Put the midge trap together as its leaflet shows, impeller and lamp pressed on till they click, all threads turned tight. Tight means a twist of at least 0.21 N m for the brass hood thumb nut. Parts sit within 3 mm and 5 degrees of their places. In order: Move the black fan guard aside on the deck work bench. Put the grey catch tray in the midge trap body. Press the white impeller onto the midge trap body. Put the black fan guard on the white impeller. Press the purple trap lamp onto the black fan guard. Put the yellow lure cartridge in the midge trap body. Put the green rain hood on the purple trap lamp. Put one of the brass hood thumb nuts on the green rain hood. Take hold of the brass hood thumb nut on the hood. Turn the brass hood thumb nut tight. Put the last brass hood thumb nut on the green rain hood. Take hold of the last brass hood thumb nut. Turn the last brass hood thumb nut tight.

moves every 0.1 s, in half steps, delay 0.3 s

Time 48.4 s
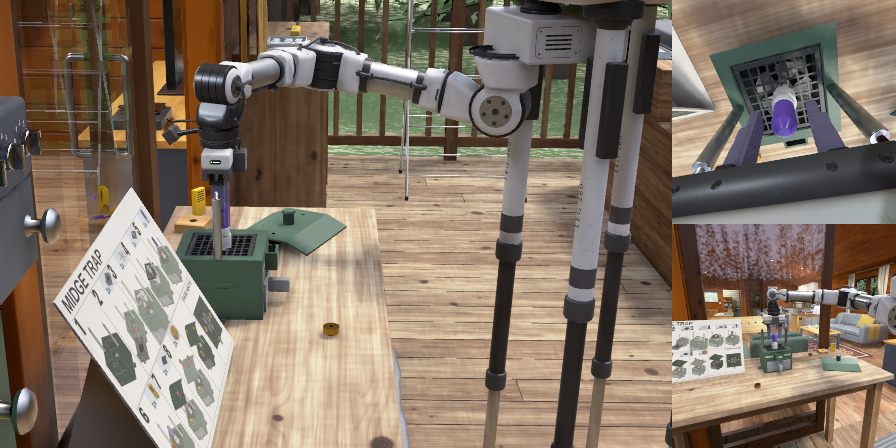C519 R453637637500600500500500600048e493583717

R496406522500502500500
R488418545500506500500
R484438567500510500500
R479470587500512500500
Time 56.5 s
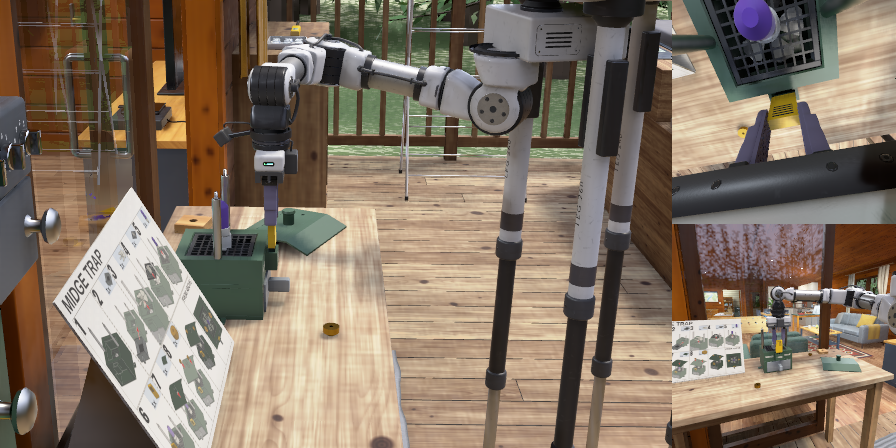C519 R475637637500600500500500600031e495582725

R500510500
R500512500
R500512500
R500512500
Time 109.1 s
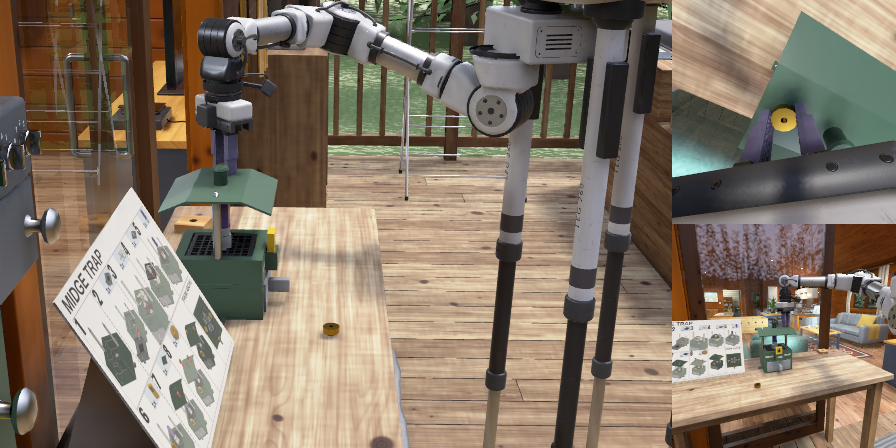C519 R453620654500600500547500412025e502565729

hold
hold
hold
R500500500500500500500
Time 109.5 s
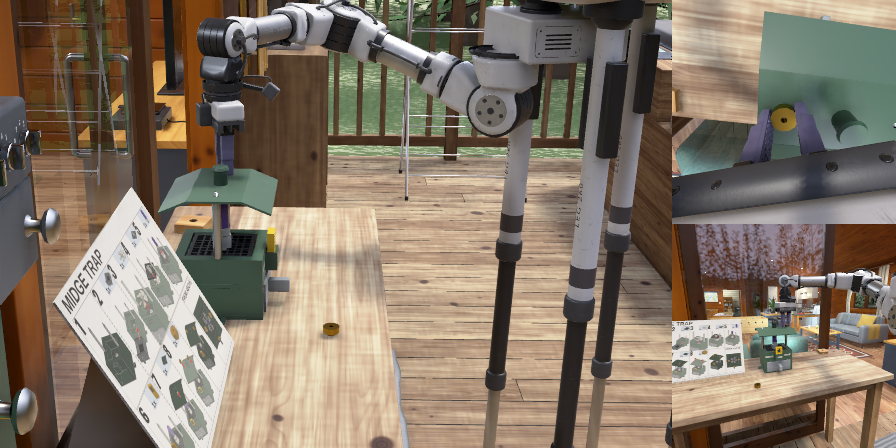C519 R453620654501600500536500407025e502565729

R500500500500510500500
R500500500500520500500
R500500500500518500500
hold
hold
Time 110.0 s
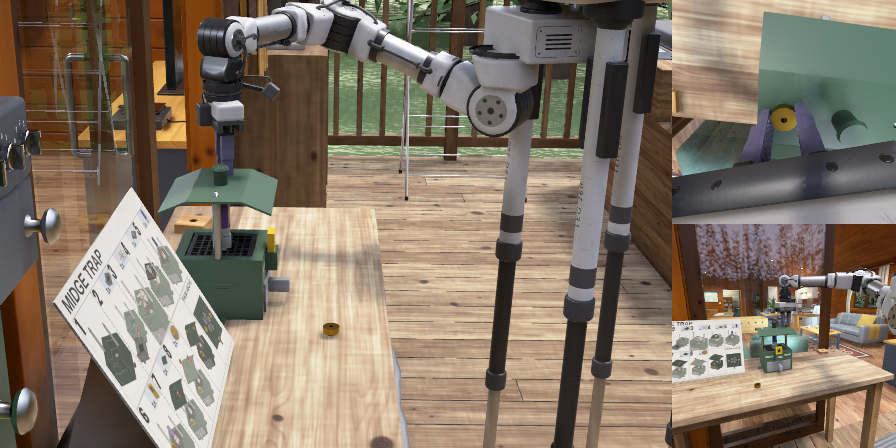C519 R453620654501600500530500405025e502565729

R500500500500504500525
hold
hold
hold
hold
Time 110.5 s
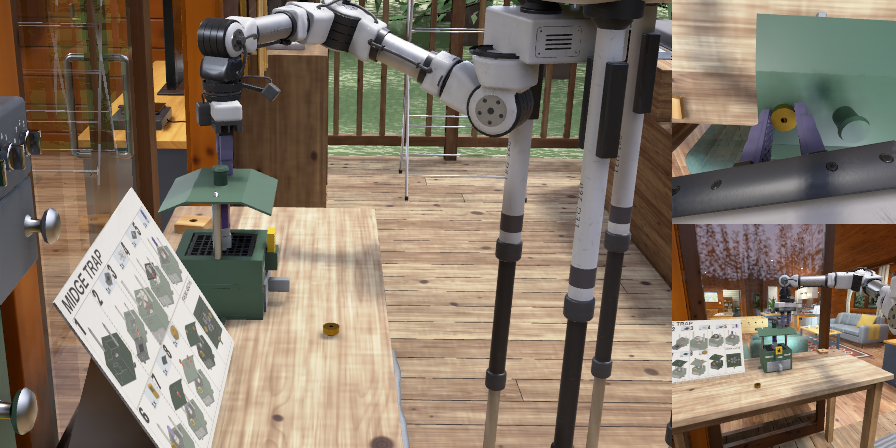C519 R453620654501600500527500404025e502564729

hold
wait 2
R510468499500490500500e502494501
R527440499500478500500e502500506
R558452498500452500500e506506521
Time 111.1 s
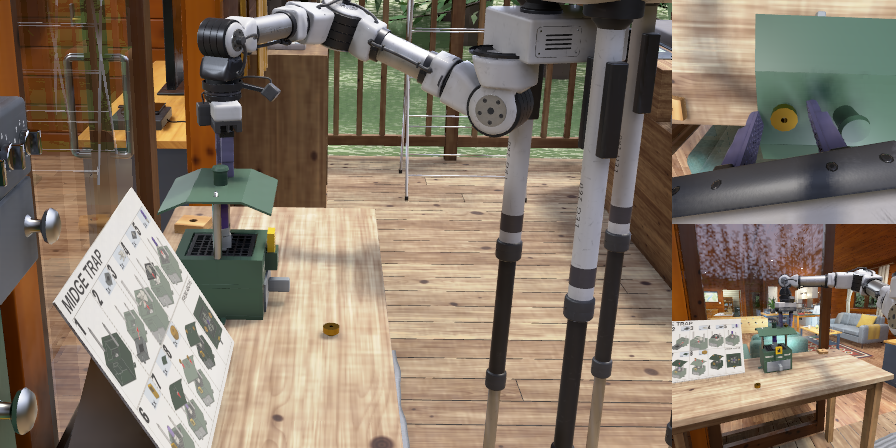C519 R453620654501600500526500403050e502564729

R587486498500428500500e509510533
R601516498502416501500e510516537
R603536496502414499500
R596546487502414499500e499526519
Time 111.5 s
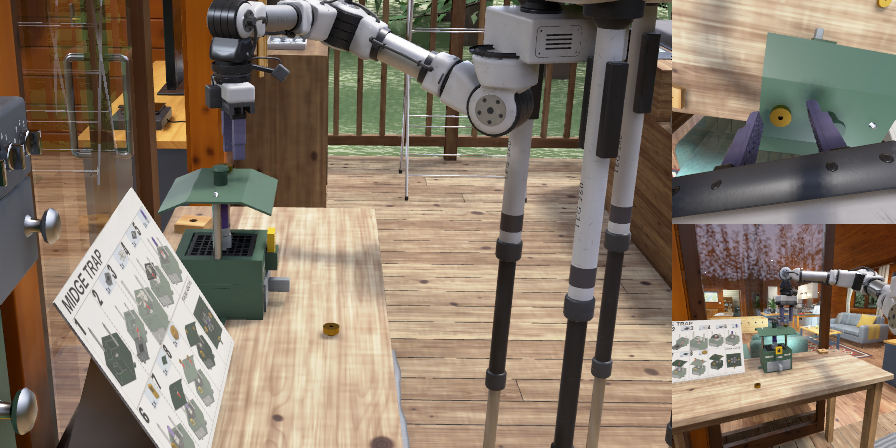C519 R462611653500600500550500414050e504565733

R588550479500412500500e495522505
R580550467499412498500
R567550456501412498500
R553550443501414498500
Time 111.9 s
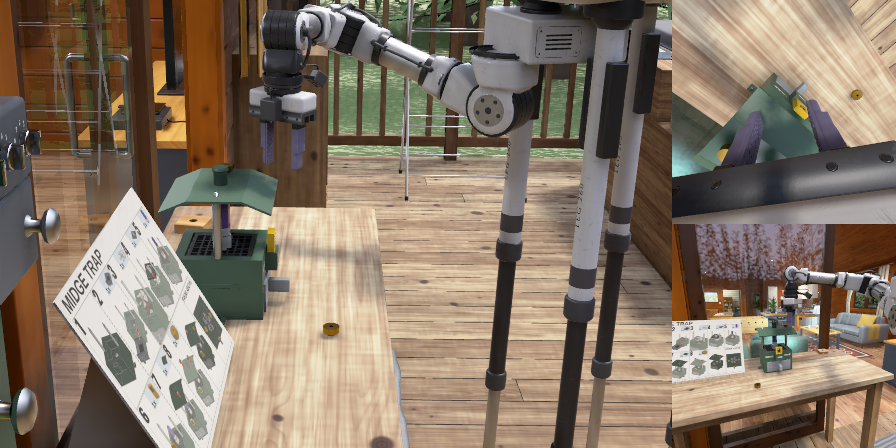C519 R484619651499600501592501462050e504570738

R543550432499414498500
R529550419499414498500
R518550410500414500500
R511554406500418500500
